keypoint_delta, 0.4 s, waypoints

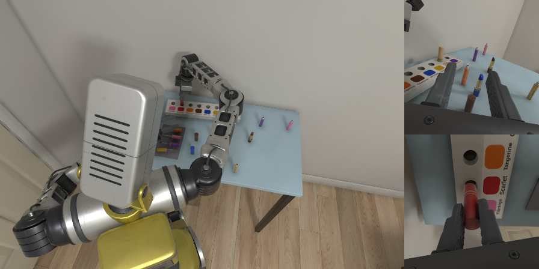R -70 911 819, -20 98 -2, 12 0 -99, 18. L -89 849 617, 94 0 33, 33 -1 -94, 40. Base. Camera 999, 3 84 55, 100 -3 0

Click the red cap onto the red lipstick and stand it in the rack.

R499504499503501482498500518 B500500500
